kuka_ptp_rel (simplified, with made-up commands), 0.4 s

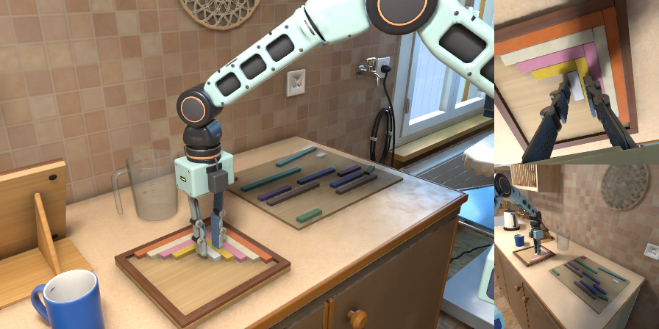R joints -35 49 -11 77 10 55 31, 557 282 45, 0 0 -100, -17 -99 0, 26. Torso joints 436. Base. Camera 37 783 513, 59 -71 -39, -77 -64 -1

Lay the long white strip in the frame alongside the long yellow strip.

PTP_REL {A1 2.20, A2 -3.12, A3 0.57, A4 1.20, A5 -1.18, A6 1.76, A7 -4.73}
GRIP(26.3)
